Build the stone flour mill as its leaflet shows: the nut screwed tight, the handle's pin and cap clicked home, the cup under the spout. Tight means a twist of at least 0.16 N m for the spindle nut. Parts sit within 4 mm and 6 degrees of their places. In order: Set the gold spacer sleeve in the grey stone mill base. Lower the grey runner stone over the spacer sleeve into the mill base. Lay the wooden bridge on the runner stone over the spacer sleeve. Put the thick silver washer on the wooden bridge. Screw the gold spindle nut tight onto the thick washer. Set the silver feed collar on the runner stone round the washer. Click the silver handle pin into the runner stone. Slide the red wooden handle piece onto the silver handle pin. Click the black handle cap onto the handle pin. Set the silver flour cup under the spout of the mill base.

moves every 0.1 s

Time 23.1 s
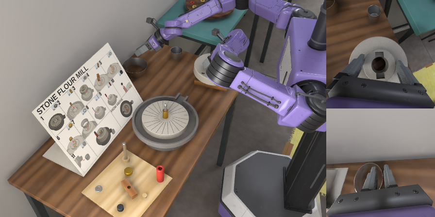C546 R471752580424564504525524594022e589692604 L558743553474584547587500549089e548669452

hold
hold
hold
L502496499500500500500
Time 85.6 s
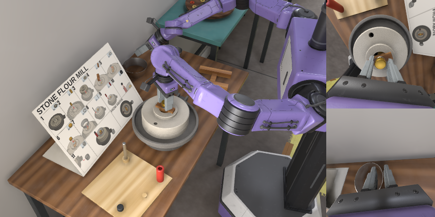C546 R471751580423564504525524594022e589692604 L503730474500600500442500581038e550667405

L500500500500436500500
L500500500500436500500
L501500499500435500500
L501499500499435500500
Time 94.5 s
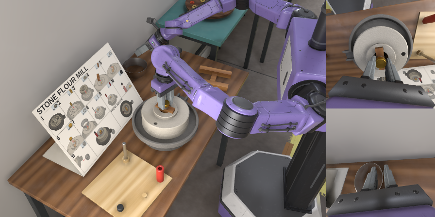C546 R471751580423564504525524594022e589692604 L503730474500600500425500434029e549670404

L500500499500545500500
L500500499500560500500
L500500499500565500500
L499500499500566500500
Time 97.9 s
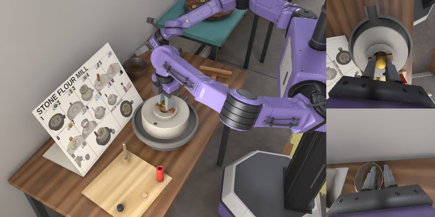C546 R471751580423564504525524594022e589692604 L503730474500600500563500422029e551664406

L500500500500500500510
L500500500500500500509
hold
hold
L500500500500498500500
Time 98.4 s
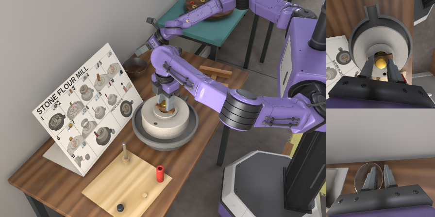C546 R471751580423564504525524594022e589692604 L503730474500600500563500422038e551664406

L500500500500482500500
L500500500500464500500
L500500500499452500500
L500500500499448500500
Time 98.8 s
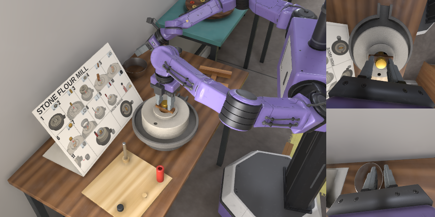C546 R471751580423564504525524594022e589692604 L503730474500600500582500443038e551664406

L500500500499448500500
L500500500500448501500
L500500500500448501500
L500500500500450500500
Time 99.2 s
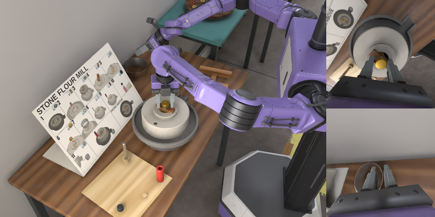C546 R471751580423564504525524594022e589692604 L503730474500600500599500513038e551664406

L501500500500466500500
L500499500500483500500
L500499500
hold
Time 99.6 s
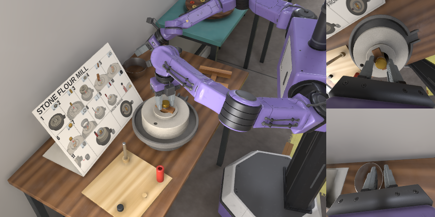C546 R471751580423564504525524594022e589692604 L503730474500600500590500543038e551665405

hold
L500500500500501500462
hold
hold
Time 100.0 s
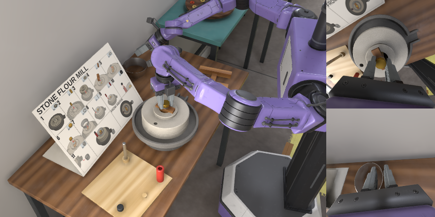C546 R471751580423564504525524594022e589692604 L503730474500600500591500542028e551665405

hold
L499500499500503500500
L499500499500517500500
L499500499500534500500
L499500499500546500500
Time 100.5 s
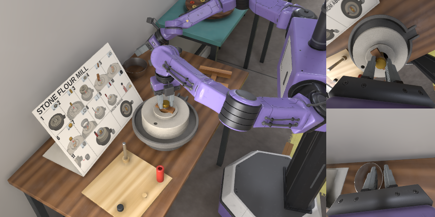C546 R471751580423564504525524594022e589692604 L503730474501600500597499526029e551665406

L499500499500547501500
L499500499500533500500
L499500499500517500500
hold
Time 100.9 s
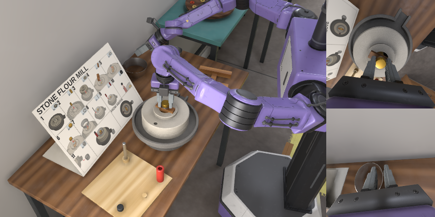C546 R471751580423564504525524594022e589692604 L504730474500600500599500483029e551664406

hold
hold
L499500500500501500510
L499500500500501500509
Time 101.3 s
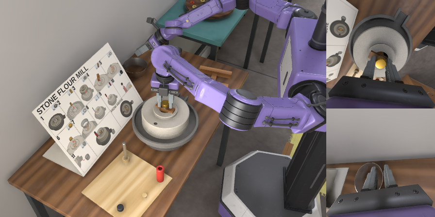C546 R471751580423564504525524594022e589692604 L503730474500600500598500482038e551664406

hold
hold
R499504499 L500492499501499500500
R498511497 L499478499502498501500
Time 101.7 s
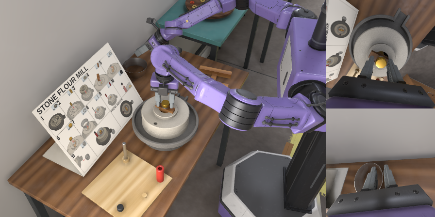C546 R471752580423564504525524594022e589693604 L503729474500600501598500482038e551664406

R497517495 L496468496504494502500
R497521494 L492467493506489504500
R498517496 L487473489509484505500
R499510497 L484479485510482505500
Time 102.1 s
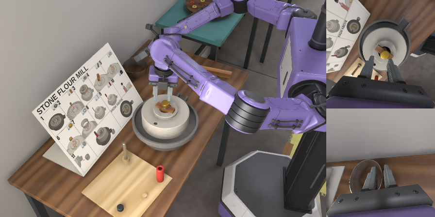C546 R470759578423564504525524594022e587696602 L500718471494599509600506497038e554661401

R500503499 L481485481510481505490
L480489480510482506500
R501500500500500500478 L479492479511482506500
L478495479511482506500
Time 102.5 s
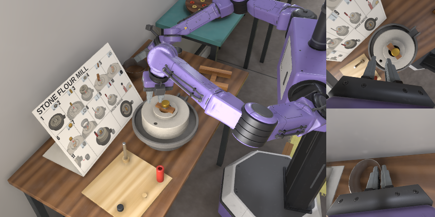C546 R470759578423564504525524594005e587696602 L492714464485597520597511521028e558664393

L478499478510482506500
L478501477510481506500
L478503477510481506500
L478504478510482506500
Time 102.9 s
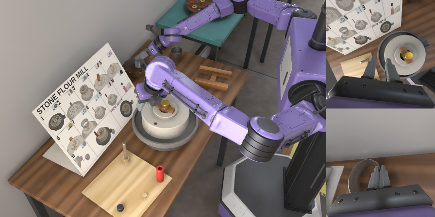C546 R470759578424564504525524594005e587696602 L484714456472592527588513545028e561669385

L478507478510482506500
L478508478510482506500
L479510478511482506500
L480512479510482506500
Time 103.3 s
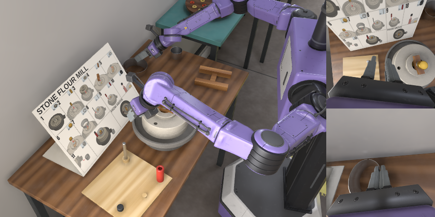C546 R470759578424564504525524594005e587696602 L476717448459586531574512566028e564674379

L481514480510481506500
L482517481510481506500
L483519483511482506500
L484522484510482506500
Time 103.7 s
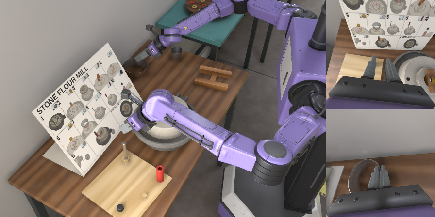C546 R470759578424564504525524594005e587696602 L469723441446578531556507582028e567679375

L487524487510482506500
L490527490509483506500
L495524494507487504500
L497514497504493503500
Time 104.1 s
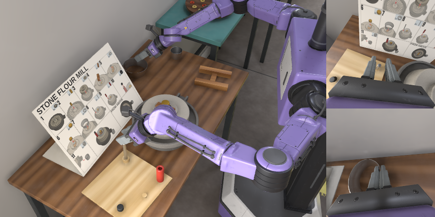C546 R470759578424564504525524594005e587696602 L466732437436572527539500592028e569684373

hold
hold
hold
R501486494500499500500
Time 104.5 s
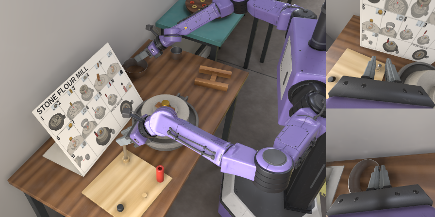C546 R470759578424564504525524594005e587696602 L466733437435571527538500592028e569684373

R503472485500497500500
R507460471500494501500
R511458461500490500500
R513458453500488500500
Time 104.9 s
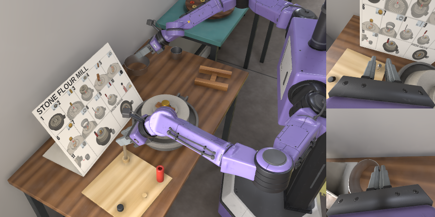C546 R473745567423564498517524596005e588690603 L466733437435571527538500592028e569684373

R513460450500487500500
R513463447500487500500
R514464446499486500500
R515466445499487500500
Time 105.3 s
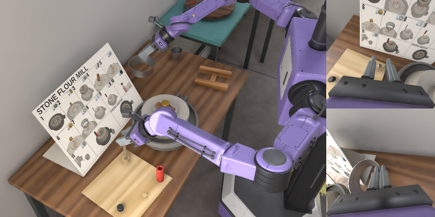C546 R477732548425564485501524597005e588683602 L466733437435571527538500592028e569684373

R515467445499487500500
R515469444500487500500
R515470444500487500500
R516472443500486500500
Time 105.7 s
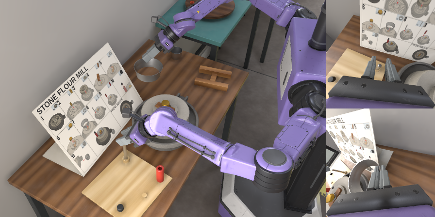C546 R483721528428564473485524596005e586677598 L466733437435571527538500592028e569684373

R516474442499487500500
R517477441499487500500
R517480440500487500500
R517486439500487500500
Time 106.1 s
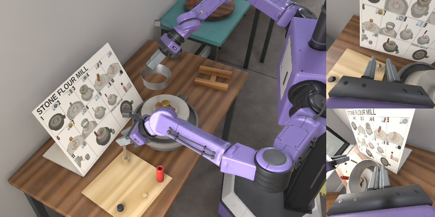C546 R489713506434564461469524592005e582673591 L466733437435571527538500592028e569684373

R517492441500487500500
R515504448499488500500
R513514457499489500500
R509525471499492500500
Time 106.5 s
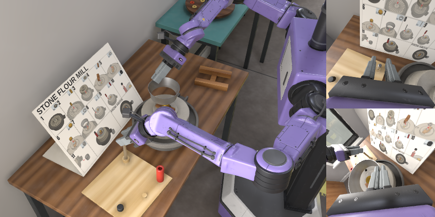C546 R494715487440564452456524587005e576673582 L466733437435571527538500592028e569684373

R506529483499494500500
R503522492
R501511497500498500500
R501502500
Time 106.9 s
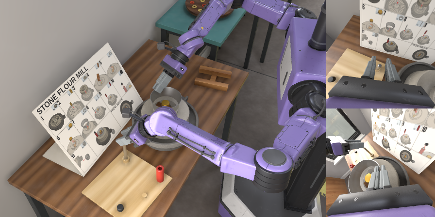C546 R495722484443564449452524585005e574677581 L466733437435571527538500592028e569684373

hold
hold
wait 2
R499505500500500499500
R498510500
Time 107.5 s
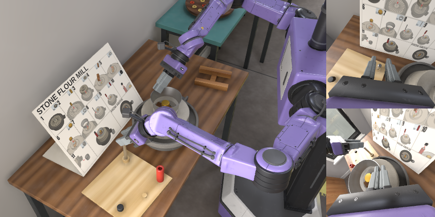C546 R495722484443565449452524585005e574677581 L466733437435571527538500592028e569684373

R498514500
R499513500
R501511500
R501510500
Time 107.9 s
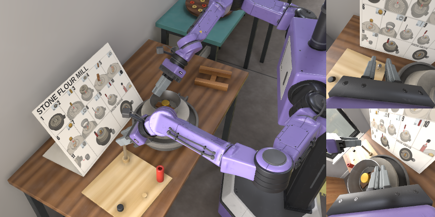C546 R494727484443565449453524585005e574680580 L466733437435571527538500592028e569684373

hold
hold
R500500500
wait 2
R500500500500500500511
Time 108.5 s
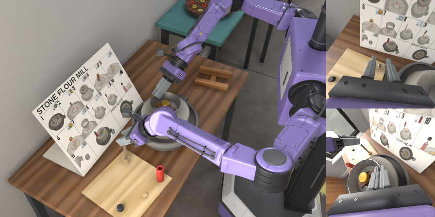C546 R495729484443565449452524585005e573681580 L466733437435571527538500592028e569684373

hold
hold
hold
R500492502 L501506500
R498477507 L501517501e499507500
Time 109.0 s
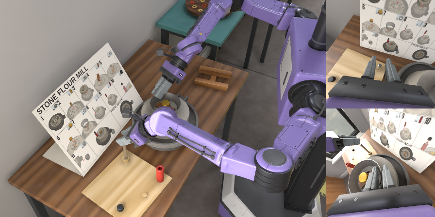C546 R494728484443565449452524585016e573680580 L466733437435571527538500592028e569684373

R497466515500502500500 L501527501e497510501
R498465525501504499500 L501531501
R501472538502507499500 L501526501
R505483550503510499500 L501515501
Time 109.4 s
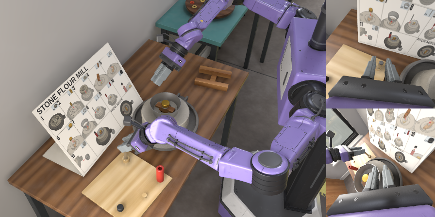C546 R494717492442566453456524587016e577674585 L466744438435571527538500592028e568687373

R508493559503512499504 L500505501
R510502563503513499500
R511508564503513499500 L500500500500500500472
R512514564504513499500
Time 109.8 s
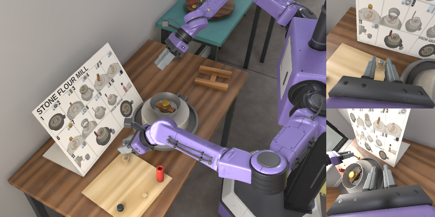C546 R497716514436568465471521593020e587672597 L466745438435571527538500592026e568688374

R513517563504513499500
R514520562504513499500
R513522561504513499500
R514524561504514498500
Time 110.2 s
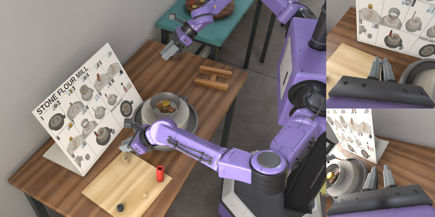C546 R502722537431570479486517598020e599673608 L466745438435571527538500592011e568688374

R514525560503514498500
R514525560503513499500
R514526559504513499500
R514526559504513499500e528517516
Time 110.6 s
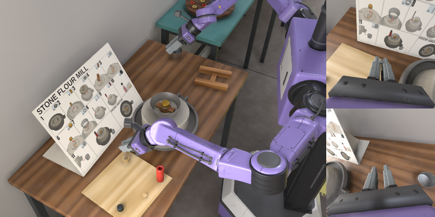C546 R507731559430571493503513599020e610678615 L466745438435571527538500592011e568688374

R515527558504513498500
R515528558504513499500
R516529558504513499500
R516529557504514499500
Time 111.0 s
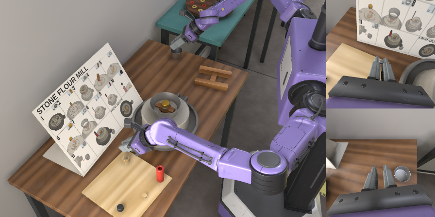C546 R512740578431572506517509598020e620684620 L466745438435571527538500592011e568688374

R514527553503512499500
R512524545502509499500
R509518533502506499500
R505509518
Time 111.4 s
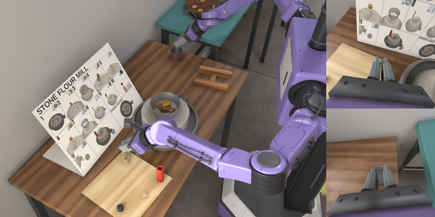C546 R517751598434572518531505595020e627688622 L466745438435571527538500592011e568688374

hold
hold
hold
L500486500
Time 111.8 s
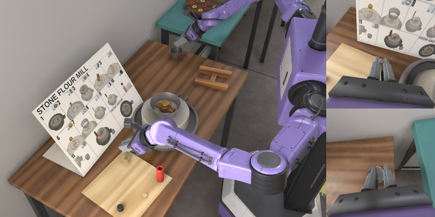C546 R518751599434573519532504595020e627688622 L466745438435571527538500592011e568688374

L501473500
L504461503500499500500
L510457507500498500500
L518455514500496500500
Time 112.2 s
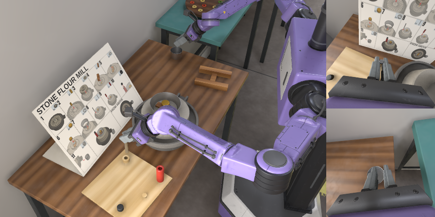C546 R518751599434573519532504595020e627688622 L468731439434571526537500593011e569685373

L526455520500494500500
L533458526500494500500
L536460529500494500500
L538462530500494500500
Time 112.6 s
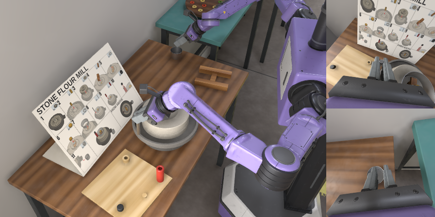C546 R518751599434573519532504595020e627688622 L480716448432571521530500595011e571680372

L538464530500493500500
L535470527500494500500
L529476523500496499500
L518486514500498499500
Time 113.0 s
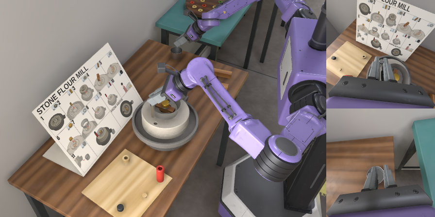C546 R518751599434573519532504595020e627688622 L492705458431571516523500597011e570674375

hold
L502499501
hold
hold
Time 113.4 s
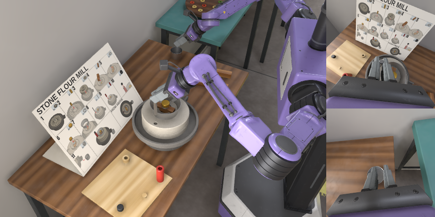C546 R518751599434573519532504595020e627688622 L493705458432571516523500597011e570673375

L500507501
L499515500
L499521500
L499521500
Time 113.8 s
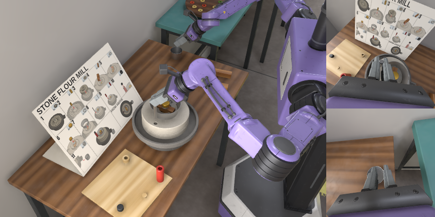C546 R518751599434573519532504595020e627688622 L493710458432571516523500597011e569674375

L500520500
L500519500
L500518500
L500516500
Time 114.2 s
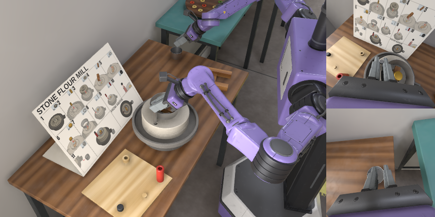C546 R518751599434573519532504595020e627688622 L493717458431571516523500597011e569676375

L500515500
L500516500
L499514500500500499500
L498514500499500498500
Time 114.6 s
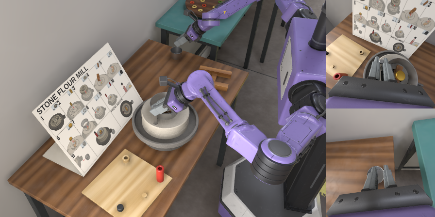C546 R518751599434572519532504595020e627688622 L493721459432571516523500597011e568677375

L497515500
L497517500499499497500
hold
L497512499
